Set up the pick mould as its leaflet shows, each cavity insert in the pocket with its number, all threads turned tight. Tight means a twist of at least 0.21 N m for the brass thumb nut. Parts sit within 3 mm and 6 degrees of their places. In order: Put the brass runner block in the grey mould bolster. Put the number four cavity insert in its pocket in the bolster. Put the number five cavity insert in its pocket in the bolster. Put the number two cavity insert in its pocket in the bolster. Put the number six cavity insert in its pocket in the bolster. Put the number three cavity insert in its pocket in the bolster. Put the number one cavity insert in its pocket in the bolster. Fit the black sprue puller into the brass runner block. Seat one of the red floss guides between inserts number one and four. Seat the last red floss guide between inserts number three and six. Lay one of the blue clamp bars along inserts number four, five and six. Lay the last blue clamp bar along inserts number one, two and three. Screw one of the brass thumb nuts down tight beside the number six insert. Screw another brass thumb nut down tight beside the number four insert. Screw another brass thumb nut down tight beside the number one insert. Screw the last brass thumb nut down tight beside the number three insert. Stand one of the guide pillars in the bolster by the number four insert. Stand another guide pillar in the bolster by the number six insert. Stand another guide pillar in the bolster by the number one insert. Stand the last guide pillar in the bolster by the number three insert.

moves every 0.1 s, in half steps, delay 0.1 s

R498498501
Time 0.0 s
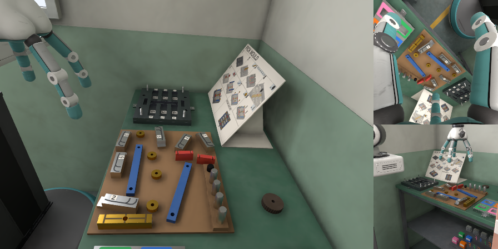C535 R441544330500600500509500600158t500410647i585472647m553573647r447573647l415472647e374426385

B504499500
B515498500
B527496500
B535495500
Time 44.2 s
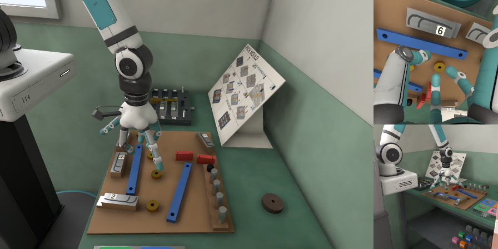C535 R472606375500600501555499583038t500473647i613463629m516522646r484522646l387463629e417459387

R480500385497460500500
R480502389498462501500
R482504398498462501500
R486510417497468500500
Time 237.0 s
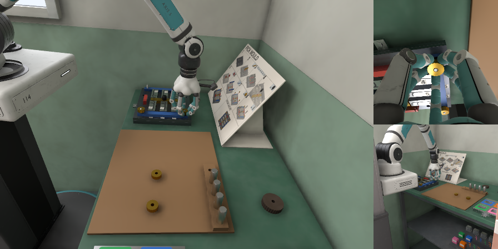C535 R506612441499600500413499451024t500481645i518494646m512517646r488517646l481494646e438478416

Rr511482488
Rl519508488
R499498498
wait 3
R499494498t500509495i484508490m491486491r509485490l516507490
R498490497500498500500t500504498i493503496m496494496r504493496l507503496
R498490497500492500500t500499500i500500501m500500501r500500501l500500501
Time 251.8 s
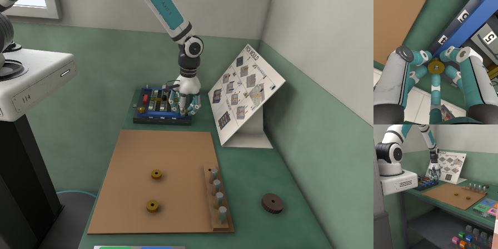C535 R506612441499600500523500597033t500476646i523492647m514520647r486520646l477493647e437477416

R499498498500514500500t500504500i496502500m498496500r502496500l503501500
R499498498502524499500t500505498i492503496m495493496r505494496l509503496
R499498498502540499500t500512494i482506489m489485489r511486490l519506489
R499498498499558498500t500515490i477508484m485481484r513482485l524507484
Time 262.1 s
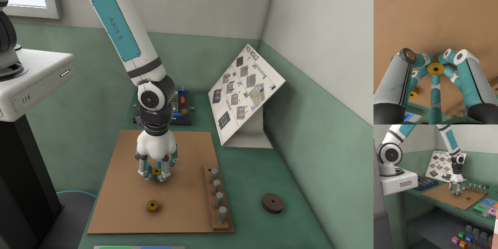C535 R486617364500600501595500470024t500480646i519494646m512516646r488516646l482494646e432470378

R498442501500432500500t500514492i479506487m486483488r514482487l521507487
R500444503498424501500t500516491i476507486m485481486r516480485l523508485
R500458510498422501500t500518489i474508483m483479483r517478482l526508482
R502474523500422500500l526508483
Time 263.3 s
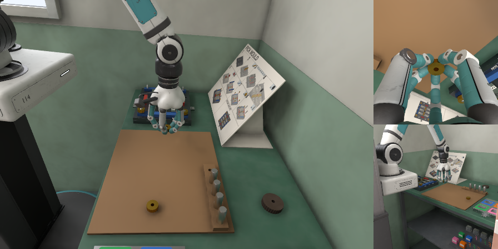C535 R491604403500600499515501599023t500481645i519495646m512516646r488516646l482494646e425464396

R514498617503422500500
R516498616503420500500
R516498616502420499500i473506483r518480483
R515498619502422499500
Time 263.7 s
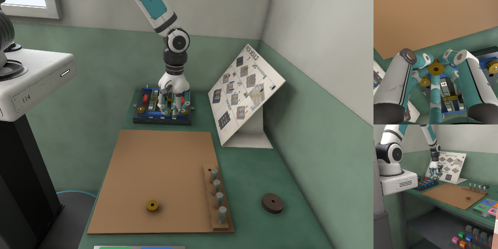C535 R495604429500600499456501590023t500481645i519494646m512516646r488516646l482494646e427467408

R514498617501422502500
R514498617501422502500
R516498616502422499500
R516496616502422499500
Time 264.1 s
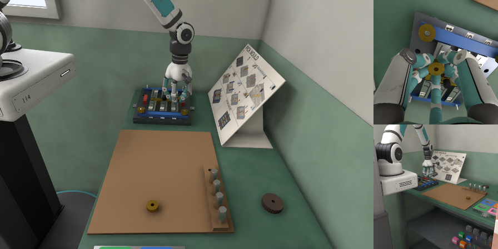C535 R498604455500600499413500549024t500481646i519493646m513516646r489516646l482495646e430472420

R514496617503422500500
R514498617503422500500
R513500608502424499500i474508483m481481483r516478483l526506484
R512500597502428499500
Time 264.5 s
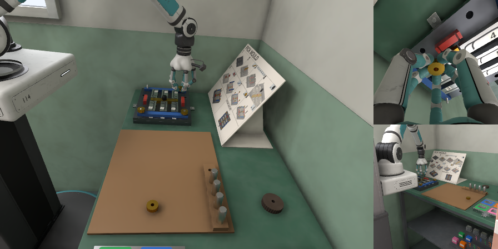C535 R502604481500600499400500492024t500481645i518492646m514515646r490517646l482496646e433481432

R509502575502440499500i475510483l526504484
R507506551502456499500
R502506528502476499500
R499502508501490502500
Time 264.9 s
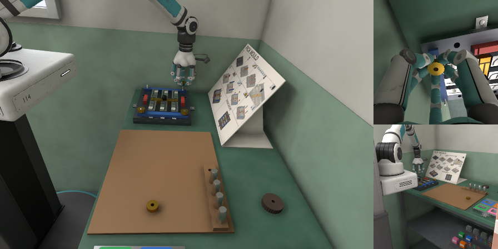C535 R504606496500600499411500454023t500481646i519494646m512516646r488516646l482493646e435490441

R499498498i474507483l525509483
R499498498502500499500
R499498498
Ri474505483m484479484r519480483l525510483
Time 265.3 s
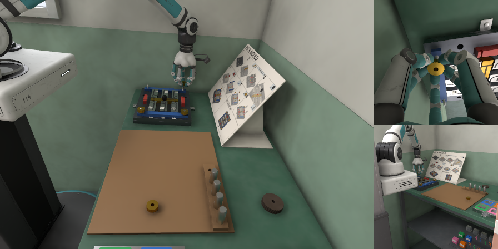C535 R504606497500600500412500452023t500481646i519495646m511517645r487515646l482493646e435492441

hold
R498498497
R499500496
R499502496
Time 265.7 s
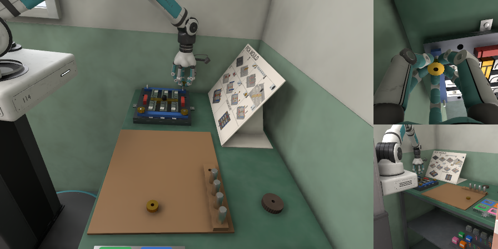C535 R504607497500600500412500452023t500481646i519495646m511516646r488515646l482493646e435492441

R498504497i474505483r519481483
R496506498
R497506500
R499506498
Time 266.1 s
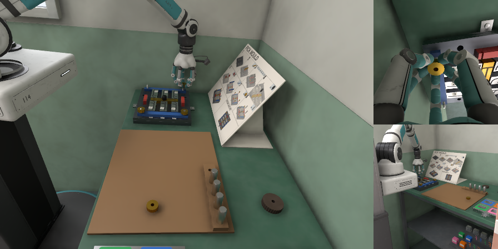C535 R504608497500600500412500452024t500481646i519494646m512516646r488516646l482494646e435492441

R499506498
R498506497
R499504498i475508483r517479483l526506483
R499504498
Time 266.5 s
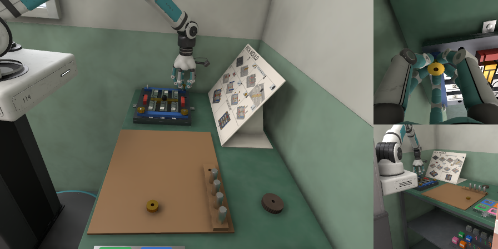C535 R504610496500600500412500452024t500481646i518492646m514515646r490517646l481496646e436493442

R499504498i475509483m481482483r516478483l526505483
R499502498
Ri476510484m480482484r515477483l527504483
hold
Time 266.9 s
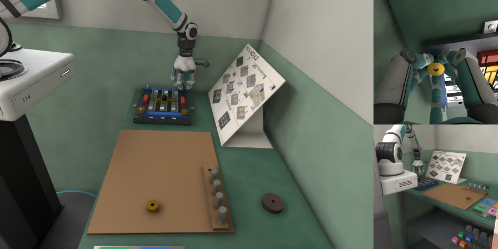C535 R504611497500600500412500452023t500481645i518492646m513515645r490517646l481496646e436494442

hold
R499500498500516500500t500515491i479508486m482484486r514480486l524503486
R499500498500534500500t500513493i481508489m483486488r513482488l522502488
R499500498500556500500t500512493i483507490m484488489r512484489l520501489
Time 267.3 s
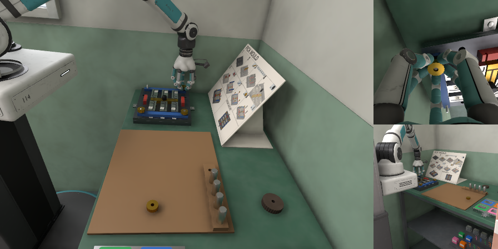C535 R504611497500600500409500459024t500481645i518493646m513516646r489517646l481495646e436494442

R499500498500576500500t500511494i484507491m485488490r511484490l519501490
R499500498500590500500i484506491m486489490r511485490l518502490
R499500498499596498500t500510495i484505492m488489491r512486491l517503491
R499500498499598498500i484503491r512488490l516504491
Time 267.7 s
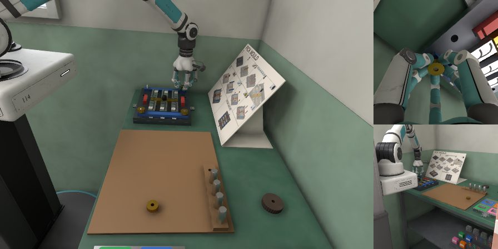C535 R504611496500600500401500515024t500481646i519495646m511517646r487516646l482493646e436494442

R499500498500598500500i484503492m489488492r513488491
R499500498500600500500
R499500498500600500500i485503492m489489492l515504492
R499500498500598500500r511488491
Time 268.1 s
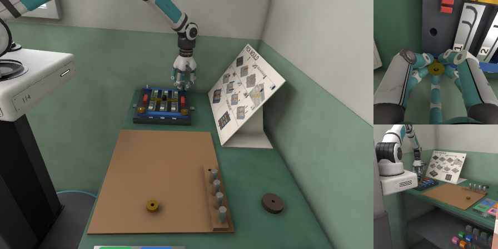C535 R504611496500600500437500578024t500480646i519494646m512517646r488516646l482493646e436494442

R499500498500598500500
R499500498500600500500t500509495m489489492r511488492
R499500498499600498500
R499500498499600498500
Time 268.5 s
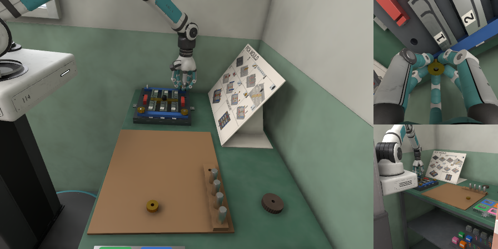C535 R504611496500600500505500600025t500480646i519494646m512517646r488516646l482494646e436494442

R499500498502598499500
R499500498502598499500t500511494i484505491m488489491r511487491l516504491
R499500498500600500500
R500500500500600500500
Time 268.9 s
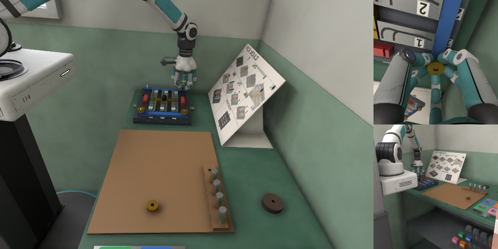C535 R504611496500600500570500571024t500480646i519493646m512516646r489516646l482493646e436494442

R499500498500596500500t500512494i483505490m487488491l517505490
R499500498502584499500i483506490r512486490
R499500498502568499500l518505490
R499500498500540500500
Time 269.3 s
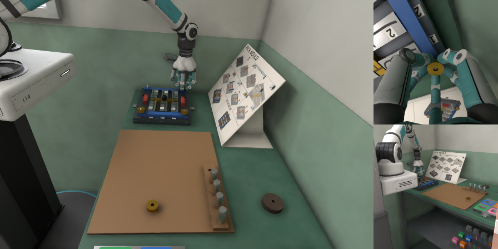C535 R504611497500600500599500513024t500480646i518493646m512516645r488516646l481494646e436494442

R499500498500516500500
hold
hold
R499498498
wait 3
Rt500511495i486505492m489490493r510488492l516503492
R499500498500496500500t500504498i494502497m495496497r504495497l507502497
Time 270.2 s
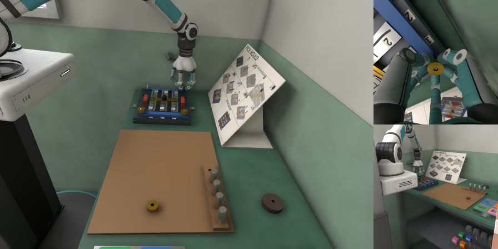C535 R504611497500600500600500501024t500480646i518493646m512516645r488516646l481494646e436494442

R499500498500492500500t500499500i500500501m500500499r500501500l500501500
R499500498500484500500i501500500m500501500l499500500
R499500498500464500500m500501500r500501500
R499500498500444500500t500500499i501500499m501501500l499500499
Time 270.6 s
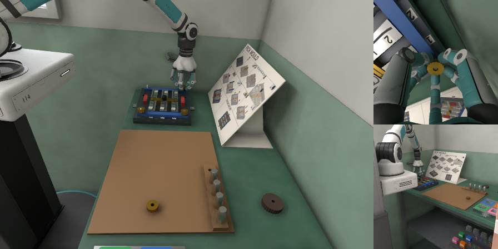C535 R504611497500600500600500507027t500478646i520493647m513517646r487517646l480493647e436494442

R499500498502422499500t500498499i502499499m502502500r499502499l498500499
R498498497502406499500t500497500i502498500m502502500r498503500l497500500
R498496497500398500500t500497500i502498500l498500500
R499496498500396500500i502499500l498499500
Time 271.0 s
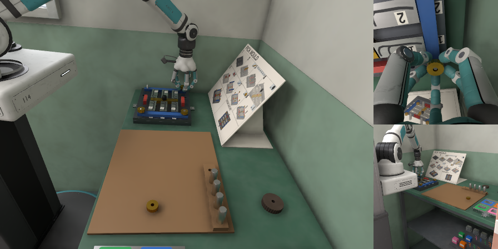C535 R504612497500600500581500558031t500476646i522493646m514519646r486519646l478492646e436494442

R497498500500398500500t500499500l498499500
R497498500500398500500m501501500r499501500
R496498498500398500500t500500501i501500501m501502501l499500500
R498496497500398500500i501500501
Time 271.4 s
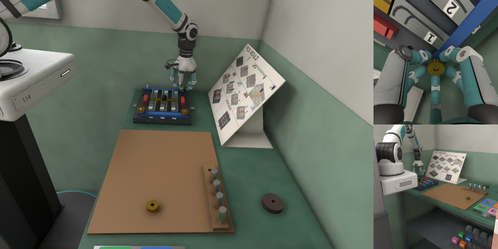C535 R504612497500600500517500598034t500474646i524492646m515520646r485520646l476492646e437494442

R499496498500398500500r500501500
R499496498502398499500
R497498500502398499500t500499500
R499498498500396500500
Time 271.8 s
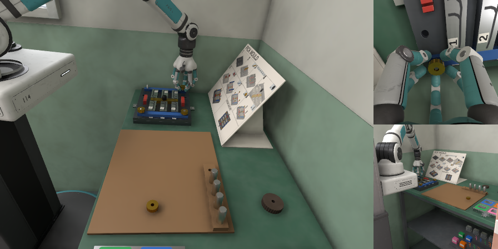C535 R504611497500600500444500583036t500474647i525491647m515521647r485521646l475492646e436494442

R499498498500396500500
R498498497500398500500
R496496498500398500500
R497496500500400500500
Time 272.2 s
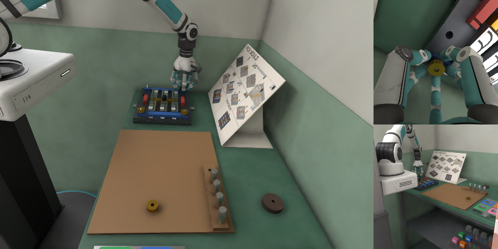C535 R504612496500600500402500520037t500473647i525491647m515521647r485522646l475492646e437494442

R499498498502414499500
R498498497502432499500
R498496497500462500500
R497496500500486500500
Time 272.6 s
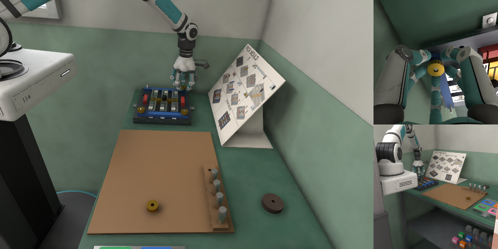C535 R504612496500600500410500457037t500473647i525491647m515521647r485522646l475492646e436494442

hold
hold
R498498497500502500500t500502500i498501500m499499500r501499500l501501500
R498496497500504500500t500505500i495502500m497496500r502496500l504502500
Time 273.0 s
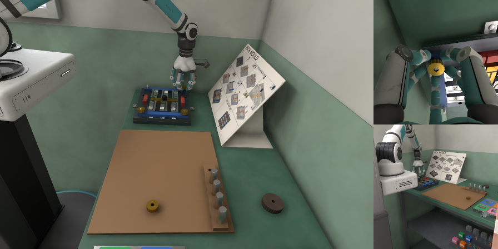C535 R504611497500600500412500452037t500473647i525491647m515521647r485521646l475492646e436494442

R498496497500508500500t500505500i495502500
R499496498500516500500t500505500i495502500m497496500r503496500l505501500
R499498498500534500500t500502499i497501498m498498499r502498499l503500499
R497498500500556500500t500507496i490503494m494492495r506492495l509503495
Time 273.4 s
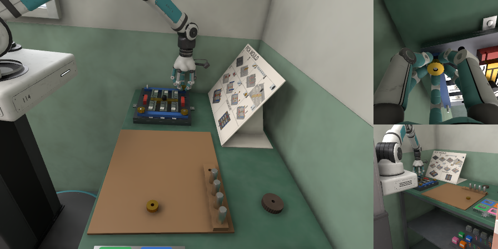C535 R504611496500600500408500460028t500479647i520493647m513518647r487518647l479494647e436494442

R497498500500580500500t500511494i485505491m490487491r509487491l515505491
R499498498499596498500i484506491m490486491r509486491l516505491
R499496498499600498500t500513493i481508488m487484488r510484489l519505489
R499496498502602499500t500514492i479508487m486482486r512482487l522505487
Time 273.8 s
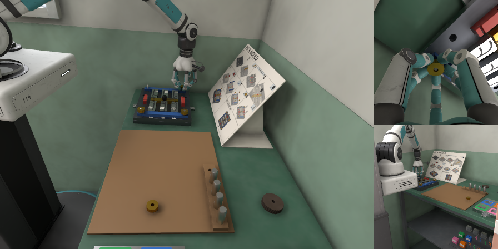C535 R504612496500600499402500521024t500481645i518493645m512516646r489517645l480495645e436494442

R499496498502604499500
R499496498500604500500i479509487r511482488
R499496498500602500500t500514492r511481488
R499496498500602500500
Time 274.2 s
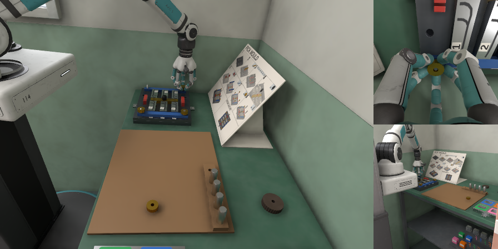C535 R504612496500600500445500583024t500481645i518493645m512516645r489517645l481495645e436494442

R499496498500602500500
R499496498500602500500
R499496498499604498500
R499496498499604498500
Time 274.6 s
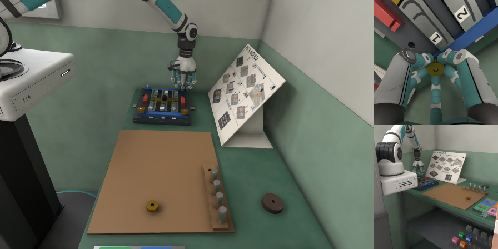C535 R504612496500600500518500598024t500481645i518493645m512516645r489516645l481495645e436494442

R499496498502602499500
R499496498502602499500
R499496498500604500500
R499496498500600500500
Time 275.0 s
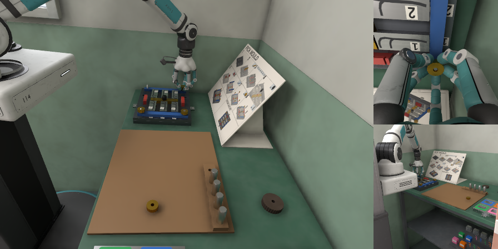C535 R504612497500600500582500558023t500481645i518493645m512516645r489516645l481495645e436494442

R500496497500586500500t500515492i479510487m487482487r511482488l522504487
R500496497500568500500
R499496498500540500500
hold
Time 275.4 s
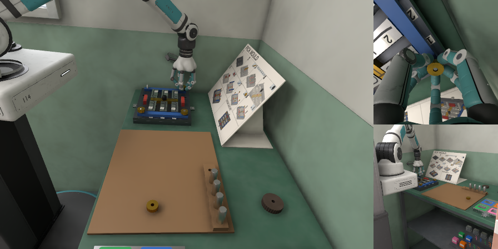C535 R504612497499600500600501503023t500480646i518493646m512516645r488516645l481494645e436494442

hold
Rt500515492i480510487m487483488r511483489l521505488
Rt500511494i485507491m490487492r508487492l516504491
Rt500504498i495503497m497495497r503495497l506501497
R498496497500498497500t500499500i500499500m501500500r501500500l500500499
R498496497500492497500r500501500l499500500
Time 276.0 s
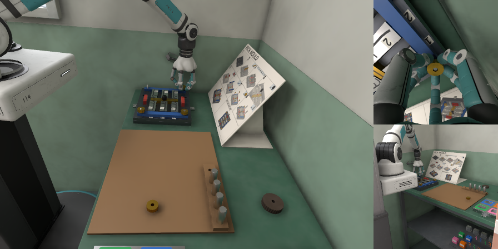C535 R504612497499600500600501501024t500480646i518493646m512516646r488516645l480493646e436494442

R498496497500484500500i501500500m500501500r500501500
R499498498498466501500t500500499r499501499
R499498498500444500500t500498499i502500499m501502499r499502499l498499499
R498498497500422500500t500498499i502499499
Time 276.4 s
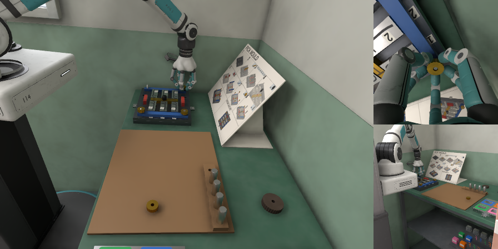C535 R504612497500600500599500515028t500478646i521493646m513518646r487517646l479493646e436494442

R498496497500406500500t500498500r499501500l498499500
R497498500500398500500t500499500l499500500
R497498500500398500500i501499501l500500501
R499498498500398500500t500499501i502500501m501501501r499501501l499500501
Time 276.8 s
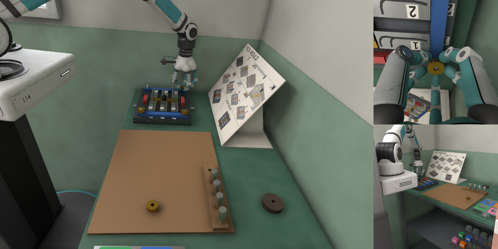C535 R504612496500600500569500573032t500475645i523492645m514519645r486519645l477492645e436494442

R498496497500396500500m501502501r499502501
R498496497500396500500t500499501r499502501l499500501
R497498500500398500500m501501501r499502501l499500501
R497498500500398500500t500499500i501500500
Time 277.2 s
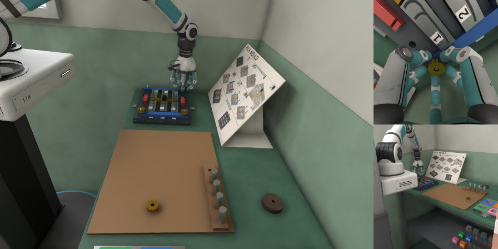C535 R504611496500600500498500600035t500474646i524492646m515521646r485520646l476492646e436494442

R497498500500398500500
R499496498500398500500
R498496497500398500500
R498498497500398500500
